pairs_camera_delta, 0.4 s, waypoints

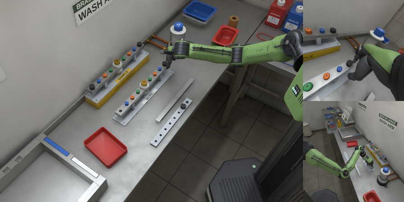R 84 -199 1532, -21 60 77, 3 -79 62, 25, tips 15 19 124, 15 75 125, 6 44 74, -10 40 66. Base. Camera 1183, 1 -62 -79

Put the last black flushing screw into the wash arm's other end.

position x=+34 y=+86 z=-54 rotation rx=+1.5 ry=-13.2 rz=-24.7 grip=+1 thumb thumb_x=+0 thumb_y=+0 thumb_z=+0 index index_x=+0 index_y=+0 index_z=+0 middle middle_x=+0 middle_y=+0 middle_z=-1 ring ring_x=+0 ring_y=+0 ring_z=+0 | base forward=+0 left=+0 turn_left=+0.0
